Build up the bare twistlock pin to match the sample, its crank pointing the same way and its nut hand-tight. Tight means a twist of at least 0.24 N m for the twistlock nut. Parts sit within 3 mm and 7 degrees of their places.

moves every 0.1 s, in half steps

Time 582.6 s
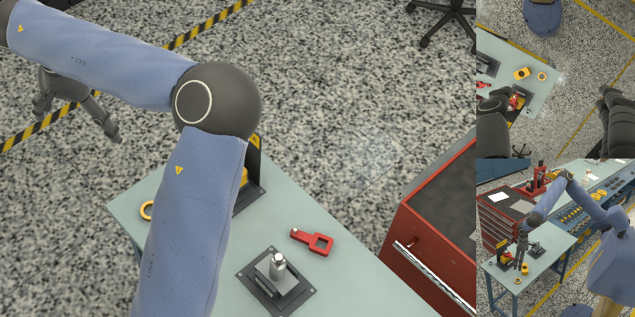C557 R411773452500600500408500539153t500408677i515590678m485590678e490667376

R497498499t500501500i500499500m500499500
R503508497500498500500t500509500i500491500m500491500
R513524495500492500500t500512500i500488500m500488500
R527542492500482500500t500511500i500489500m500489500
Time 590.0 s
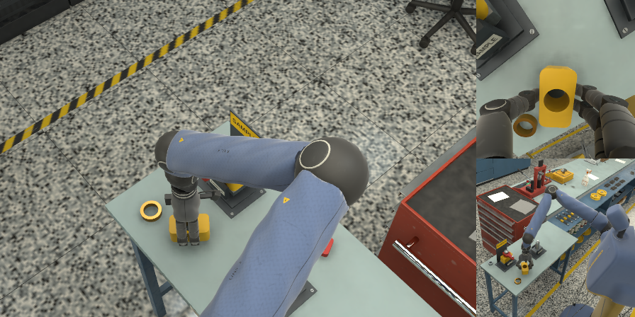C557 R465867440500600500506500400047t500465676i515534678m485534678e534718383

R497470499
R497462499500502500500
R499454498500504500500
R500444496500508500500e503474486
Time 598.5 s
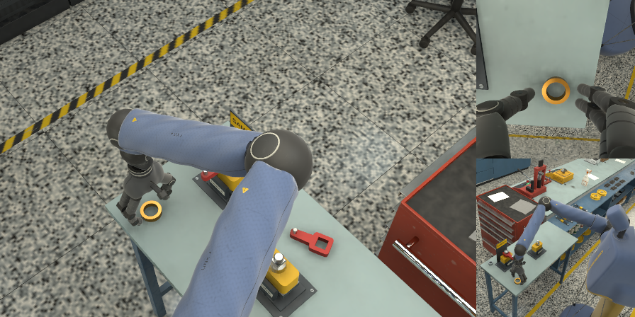C557 R437871456500600500426500433076t500450677i515549678m485549678e514733398

R497522499t500505500i500495500m500495500
R499516498t500505500i500495500m500495500
R497508499t500505500i500495500m500495500
Rt500505500i500495500m500495500
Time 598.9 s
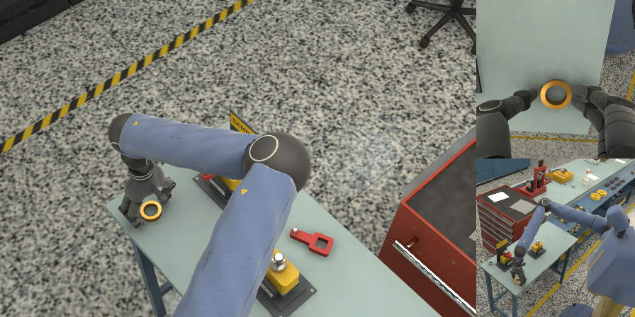C557 R437874456500600500425500433065t500456677i515543678m485543678e514736399

R497498499t500505500i500495500m500495500
Rt500505500i500495500m500495500
Rt500505500i500495500m500495500
Rt500505500i500495500m500495500
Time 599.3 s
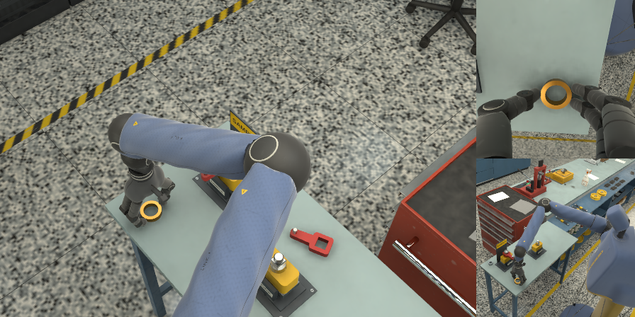C557 R437874456500600500425500433054t500462677i515538678m485538678e514736399

Rt500505500i500495500m500495500
Rt500499500i500495500m500499500
Rt500499500i500499500
Rt500509498i500494499m500494499
Rt500518495i500489497m500488497
Rt500524493i500484496m500483496
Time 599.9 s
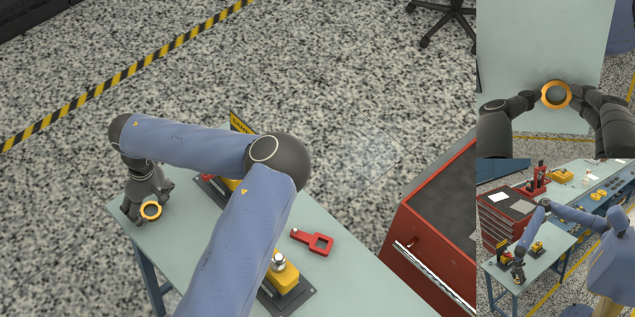C557 R437874456500600500425500433048t500464676i515534678m485535678e514736399

Ri500484495
Ri500483496m500482496
R497494499
R497478499e499484498
R499458498
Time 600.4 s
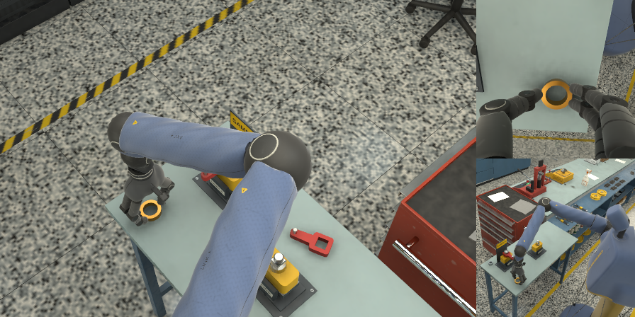C557 R437872456500600500426500433047t500465676i515534678m485535678e514735399

R506436493
R517422487
R536416476
R553422465e554446456
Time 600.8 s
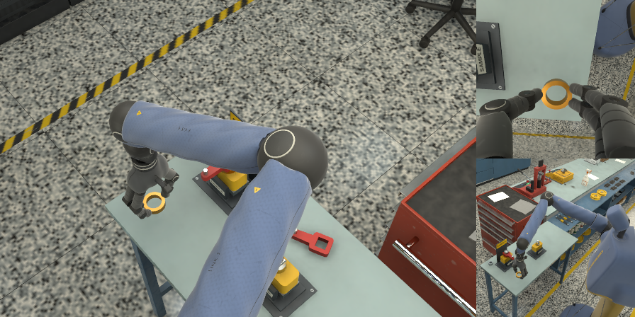C557 R443856452500600500425501433047t500465676i515534678m485535678e520725394

R568434458e564450448
R574448451e569464444
R579460449e574472441
R583466448e573476437
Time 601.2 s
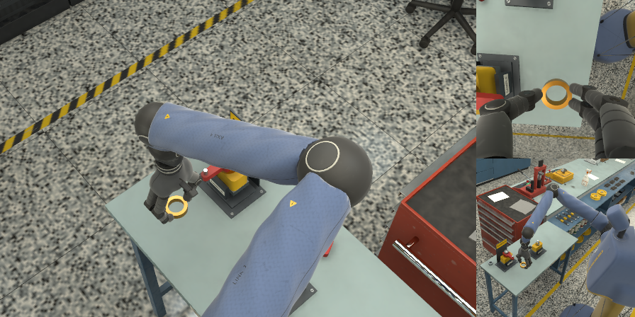C557 R460846442500600501425501433047t500465676i515534678m485535678e535715381

R582472446e572480435
R582472446e572484430
R582472446e569484427
R584472445e566486424
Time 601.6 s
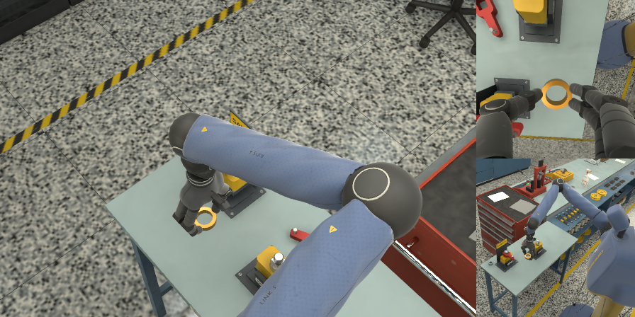C557 R479840430500600501426500433047t500465676i515534678m485535678e551710366

R584472445e564486421
R582472446e560488420
R580472447e557492419
R582472446e557492413
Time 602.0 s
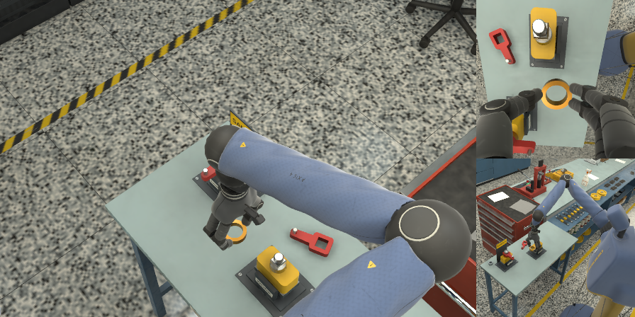C557 R498835419500600500426500433047t500465676i515534678m485535678e564707348

R585472447e554492410
R582476446e550498411
R574482451e543502420
R562488460e533506434
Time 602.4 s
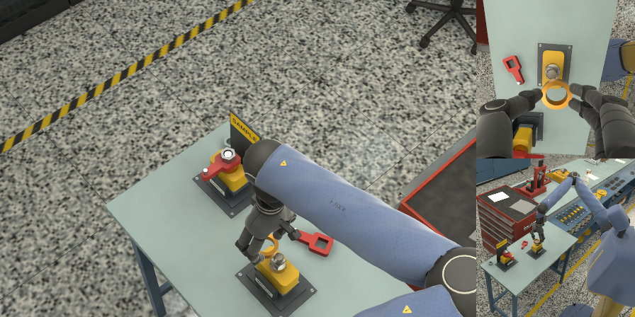C557 R515831408500600501425500433047t500465676i515534678m485535678e575706329

R545496471e525508452
R528504479e517510470
R514502491
hold
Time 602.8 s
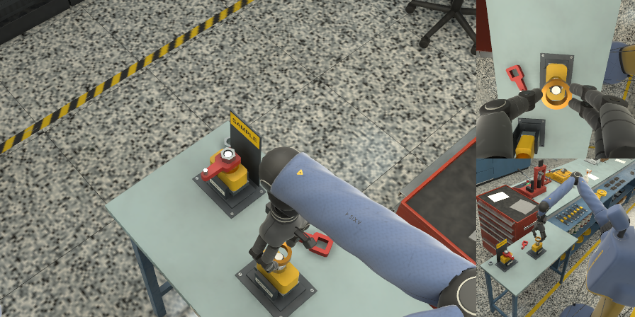C557 R521832405500600500426500433047t500465676i515534678m485535678e579707322

hold
hold
R496500500
R496506500
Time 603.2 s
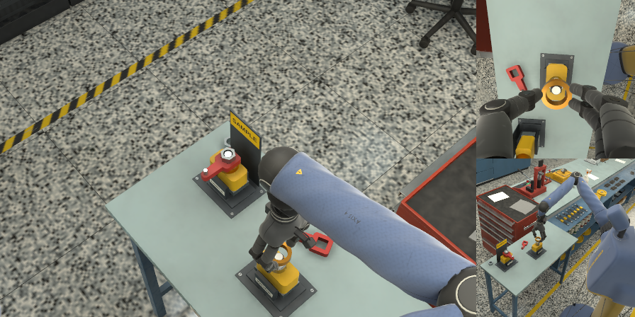C557 R521833405500600500425500433047t500465676i515534678m485535678e579707322

R497510499
R497510499
R497514497
R497518497
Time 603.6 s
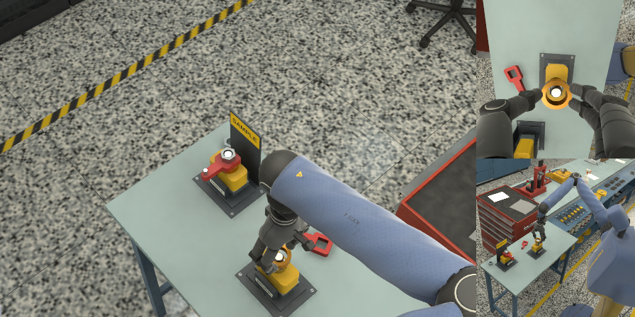C557 R521836405500600500425500433047t500465676i515534678m485535678e579709323

R497518499502500499500
R498518501
R497520499
R495520498
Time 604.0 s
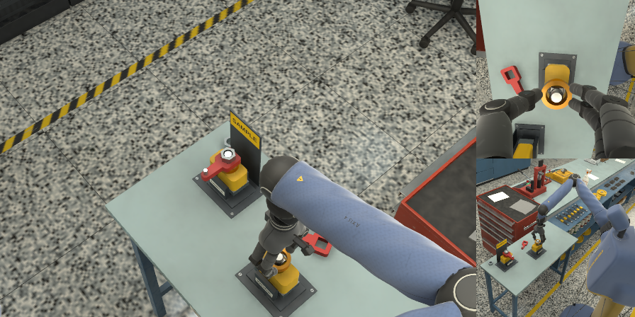C557 R521841405501600500425501433047t500465676i515534678m485535678e580712324

R496518500e502512506
R497518499e500510506
R497516499
R497514499
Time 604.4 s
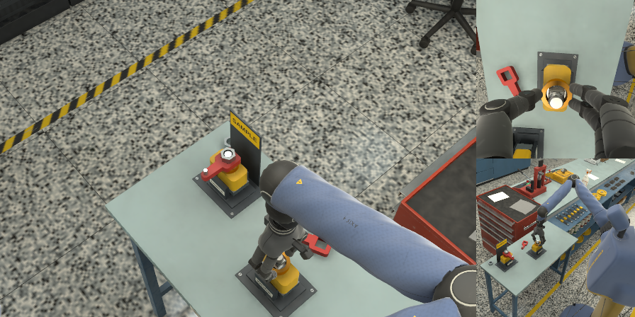C557 R521846405501600500425501433047t500465676i515534678m485535678e579714326

R497510499
R497506499
R497502499
hold
hold
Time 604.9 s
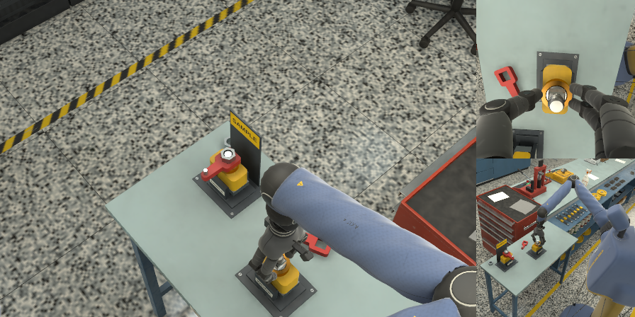C557 R521847405500600500425501433047t500465676i515534678m485535678e580716326

R497498499500500500500t500511498i500491498m500491498
Rt500501500i500499500m500499500
R496496500t500499500i500502500m500501500
R496492500t500498500i500503500m500503500
